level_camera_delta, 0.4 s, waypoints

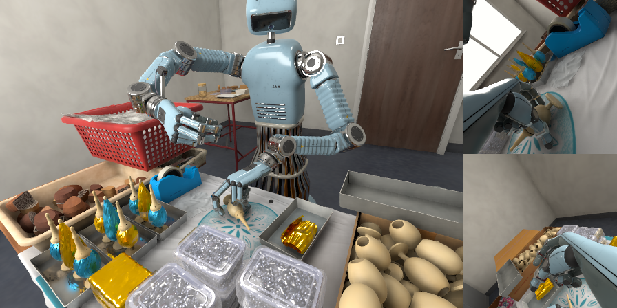R -53 148 529, 92 30 26, 21 18 -96, 33, tips 16 64 127, 25 113 127, 7 114 128, -9 63 71, -21 61 63. L -17 421 562, -2 97 -23, 94 10 34, 71, tips 16 -46 128, 26 -132 127, 7 -135 127, -10 -63 63, -21 -60 56. Camera 444, -3 39 92, 100 7 0

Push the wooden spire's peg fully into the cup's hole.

R500500500500500500499t500500500m500501499r500500500l501500499 L500489501501500502493t500497500i500503500m499506500r500501506l501500503
